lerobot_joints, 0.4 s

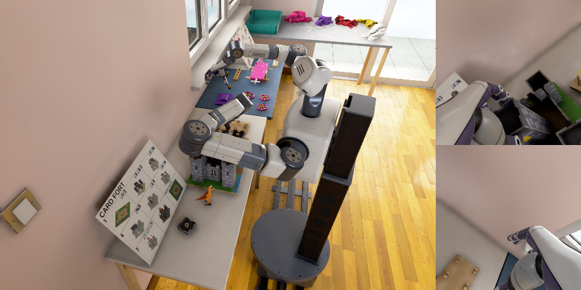R joints 117 60 -105 93 90 -63 22, 617 -316 272, 0 0 -100, 98 22 0, 96, tips 15 -13 123, 24 104 125, 6 106 125, -10 40 66, -21 39 60. L joints 111 25 -94 128 74 -98 112, 427 46 220, 1 3 -100, -98 -19 -1, 55, tips 15 -12 124, 23 -81 125, 7 -81 126, -10 -43 56, -22 -42 50. Torso joints 557. Base. Camera -45 977 1060, 35 -67 -65, -90 -44 -2
{"right_j1.pos": 117.0, "right_j2.pos": 59.5, "right_j3.pos": -104.9, "right_j4.pos": 93.1, "right_j5.pos": 90.3, "right_j6.pos": -63.1, "right_j7.pos": 22.3, "right_grip.pos": 100, "right_thumb_x.pos": 15.0, "right_thumb_y.pos": -12.6, "right_thumb_z.pos": 122.6, "right_index_x.pos": 23.5, "right_index_y.pos": 104.1, "right_index_z.pos": 124.9, "right_middle_x.pos": 6.1, "right_middle_y.pos": 106.3, "right_middle_z.pos": 124.9, "right_ring_x.pos": -9.8, "right_ring_y.pos": 40.5, "right_ring_z.pos": 65.7, "right_little_x.pos": -21.4, "right_little_y.pos": 38.7, "right_little_z.pos": 59.7, "left_j1.pos": 111.3, "left_j2.pos": 25.2, "left_j3.pos": -93.9, "left_j4.pos": 128.5, "left_j5.pos": 74.2, "left_j6.pos": -98.0, "left_j7.pos": 111.6, "left_grip.pos": 57, "left_thumb_x.pos": 15.1, "left_thumb_y.pos": -11.8, "left_thumb_z.pos": 124.1, "left_index_x.pos": 23.4, "left_index_y.pos": -81.3, "left_index_z.pos": 125.4, "left_middle_x.pos": 7.0, "left_middle_y.pos": -81.5, "left_middle_z.pos": 125.9, "left_ring_x.pos": -10.2, "left_ring_y.pos": -42.8, "left_ring_z.pos": 55.7, "left_little_x.pos": -22.1, "left_little_y.pos": -42.0, "left_little_z.pos": 50.5, "t1.pos": 556.9, "forward.pos": 0.0, "left.pos": 0.0, "turn_left.pos": 0.0}

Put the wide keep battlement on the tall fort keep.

{"right_j1.pos": 117.0, "right_j2.pos": 59.5, "right_j3.pos": -104.9, "right_j4.pos": 93.1, "right_j5.pos": 90.3, "right_j6.pos": -63.1, "right_j7.pos": 22.3, "right_grip.pos": 100, "right_thumb_x.pos": 15.0, "right_thumb_y.pos": -12.6, "right_thumb_z.pos": 122.6, "right_index_x.pos": 23.6, "right_index_y.pos": 105.7, "right_index_z.pos": 123.7, "right_middle_x.pos": 6.1, "right_middle_y.pos": 106.5, "right_middle_z.pos": 124.9, "right_ring_x.pos": -9.9, "right_ring_y.pos": 40.8, "right_ring_z.pos": 65.2, "right_little_x.pos": -21.2, "right_little_y.pos": 38.8, "right_little_z.pos": 59.8, "left_j1.pos": 111.3, "left_j2.pos": 25.2, "left_j3.pos": -94.0, "left_j4.pos": 128.5, "left_j5.pos": 74.1, "left_j6.pos": -98.0, "left_j7.pos": 111.7, "left_grip.pos": 74, "left_thumb_x.pos": 14.6, "left_thumb_y.pos": -2.3, "left_thumb_z.pos": 124.2, "left_index_x.pos": 23.5, "left_index_y.pos": -90.7, "left_index_z.pos": 125.4, "left_middle_x.pos": 7.0, "left_middle_y.pos": -90.9, "left_middle_z.pos": 126.0, "left_ring_x.pos": -10.2, "left_ring_y.pos": -41.8, "left_ring_z.pos": 57.8, "left_little_x.pos": -22.1, "left_little_y.pos": -41.0, "left_little_z.pos": 51.5, "t1.pos": 556.9, "forward.pos": 0.0, "left.pos": -0.1, "turn_left.pos": 0.0}
